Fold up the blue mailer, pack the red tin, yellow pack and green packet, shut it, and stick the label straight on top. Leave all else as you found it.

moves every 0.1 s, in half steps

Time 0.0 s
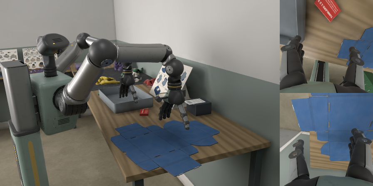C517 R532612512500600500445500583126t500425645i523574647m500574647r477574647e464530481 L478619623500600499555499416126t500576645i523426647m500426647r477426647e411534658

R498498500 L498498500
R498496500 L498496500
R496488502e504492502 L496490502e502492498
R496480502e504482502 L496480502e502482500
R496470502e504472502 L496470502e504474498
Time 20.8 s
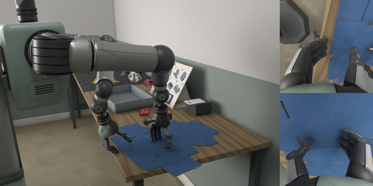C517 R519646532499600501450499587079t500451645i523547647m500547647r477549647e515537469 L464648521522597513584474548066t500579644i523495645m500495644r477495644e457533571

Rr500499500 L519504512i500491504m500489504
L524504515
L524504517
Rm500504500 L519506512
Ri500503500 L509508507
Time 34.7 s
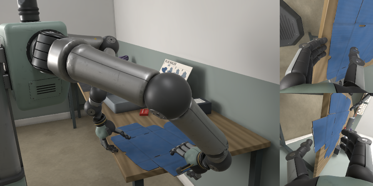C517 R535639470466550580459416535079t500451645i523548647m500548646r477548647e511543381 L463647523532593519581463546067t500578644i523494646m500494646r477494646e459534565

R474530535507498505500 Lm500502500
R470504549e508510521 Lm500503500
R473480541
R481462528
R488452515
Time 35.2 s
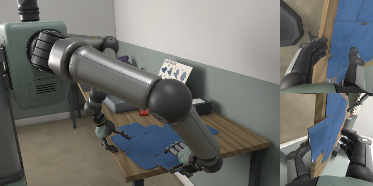C517 R529639479464546581461414532079t500451645i523548647m500548646r477548647e512545384 L463647523532593518581463546064t500578644i523494646m500496646r477494646e459534565

R495446509
R495444507
R495448506
R496466504
hold
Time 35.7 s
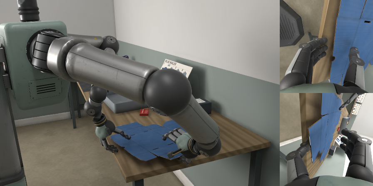C517 R528627481465546581461414532079t500451645i523548647m500548646r477548647e511539379 L463647523532593518581463546064t500578644i523494646m500497646r477494646e459534565

hold
hold
hold
hold
L494498499
hold
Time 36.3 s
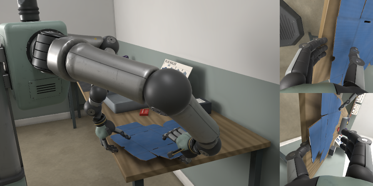C517 R528627481464546581461414532079t500451645i523548647m500548646r477548647e511539379 L463647523532593518581463546064t500578644i523494646m500497646r477494646e459534564

L496498500
hold
Rt500499500
R498496502 L500498500
R498486502 L515498496500500498500
R496474504 L529500491502502496500
R496470504 L532500500
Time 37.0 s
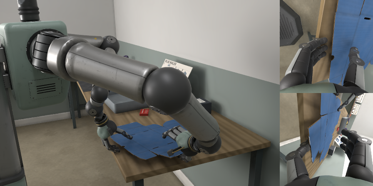C517 R528624481465546581461414532080t500450645i523548647m500548646r477548647e510538378 L466647522534592519580461545064t500578644i523494646m500497646r477494646e460534563

R496472504t500501500 L529498511e487504527
R498482504 L524492517e479510546
L518490518e484500536
L509492511
hold
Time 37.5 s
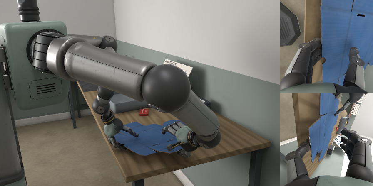C517 R528621482465546581461414532080t500450645i523548647m500548646r477548647e510537377 L473646526534592519580461545064t500578644i523494646m500497646r477494646e457534570

R496498498t500501501
L498498500
R498502500
R498528500t500501500
R498554496500502500500
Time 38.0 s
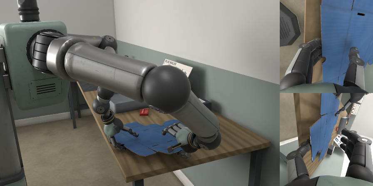C517 R528623481465546581461414532080t500451646i523548647m500548646r477548647e510538378 L473646525534592519580461545064t500578644i523494646m500497646r477494646e457534570

R501568490e511530527
R506562481500502498500e511526525
R516536464494502495500
R523506454487504492500
R510460487474506485500t500499500
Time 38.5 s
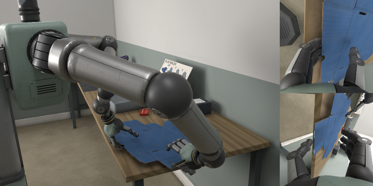C517 R532635474468550580459416536079t500451645i523548647m500548646r477548647e511540380 L473646525534592519580461545064t500578644i523494646m500496646r477494646e457534570

R487430529460508479500
R474434569454508479500
R471464591454506483500
R474488606453504485500
R477502608455504487500e569480649
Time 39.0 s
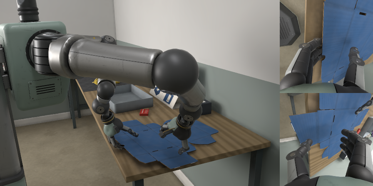C517 R527625491483582555451445567080t500451645i523548647m500548646r477548647e518530389 L472646525534592519580461545064t500578644i523494646m500496646r477494646e457534570

R475508610457504489500e560480674
R475508608457504487500e542480694
R474508606457504487500e517482701
R474506606459504487500e494488711
R472516603459504489500e464500709
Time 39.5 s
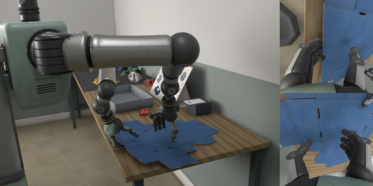C517 R522628520495598518450481584080t500451645i523548647m500548646r477548647e526525440 L473646525534592519580461545064t500578644i523494646m500496646r477494646e457534570

R475522598463504490500e439512694
R478540570477502491500e442526636
R481560538491502495500
R491562511
R496554500
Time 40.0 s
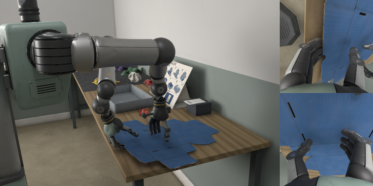C517 R518641536500600500452501588080t500451645i523548647m500548646r477548647e514532471 L472646526534592519580461545064t500578644i523494646m500496646r477494646e457534570

R500538496
R498528498
R498524498 Lm500502499
R498528498 Li500501499m500503498
R500528498 Lm500505498r500500499
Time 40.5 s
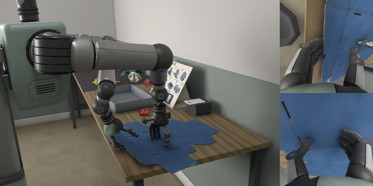C517 R518646536500600501452499587080t500450645i523547646m500547646r477547646e513536472 L472646525534592519580461545066t500578644i523493646m500495647r477494646e457534570

R500526496t500501500 Li500502498
Li500503498r500501498
Rt500502500i500502501m500501501 Lm500505498
L500494504m500506498
L496488520
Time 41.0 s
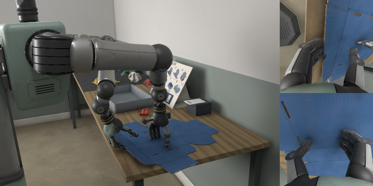C517 R518646536500600501452499587080t500450645i523547646m500547646r477547646e513537472 L472646526534592519580461545064t500578644i523494645m500497647r477494645e457534570

Ri500502501m500501501 L493480541500502500500e472484553
L494472556500502498500e455488575
Rt500502501 L497466560500502496500e452478569
L512462556e459464558
L532462550
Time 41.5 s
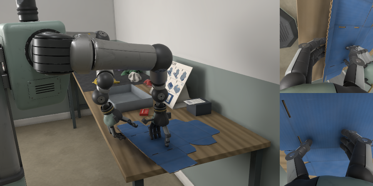C517 R518646536500600501453499588080t500450645i523548646m500548646r477548646e513537472 L473638539536591518580460543065t500578644i523494645m500496648r477493645e447529585

Ri500502502 L549474544
L560488541502498500500i500499501r500501501
L558502537i500498503
L551514532i500498502
L539522525
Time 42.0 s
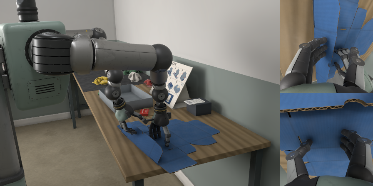C517 R518646536499600501453499588080t500451645i523548647m500548647r477548647e513537472 L486637548536591519580459544065t500578644i523493647m500496648r477494645e443525590

Ri500501501 L530524520i500501499
L519516512
L515508510
Rm500499500
R495526493496496500500
